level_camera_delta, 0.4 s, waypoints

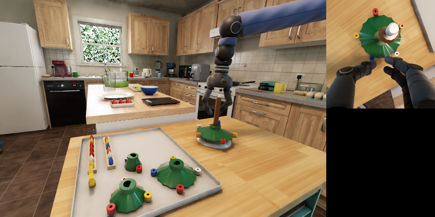R 252 191 697, -5 100 -1, -98 -5 19, 18, tips 0 -21 176, 15 20 178, -15 19 178. Base. Camera 318, 1 26 97, 100 -3 0

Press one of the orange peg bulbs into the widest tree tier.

R354492461500500499501t500500500i500500500m500500500 B500500500
